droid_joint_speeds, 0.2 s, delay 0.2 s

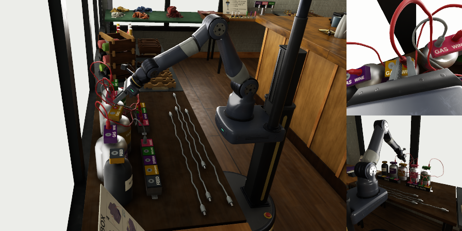R joints -8 40 76 -26 22 33, 711 58 271, 70 -6 -71, -8 -100 1, 16. Torso joints 513. Base. Camera 698 1295 891, -18 -85 -49, -98 17 6

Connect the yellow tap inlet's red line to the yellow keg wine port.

[0.00, 0.04, 0.03, -0.08, -0.06, 0.09, 1.00, 0.000, 0.000, 0.000, 0.00]
